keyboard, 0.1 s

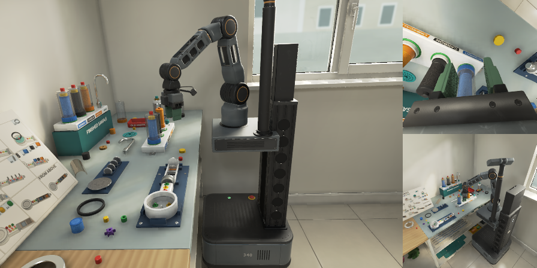R -133 287 1017, -1 100 0, 60 0 -80, 46. Base. Camera 427, -1 35 94, 100 4 0

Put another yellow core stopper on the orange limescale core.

> d8 f15 s15 q3
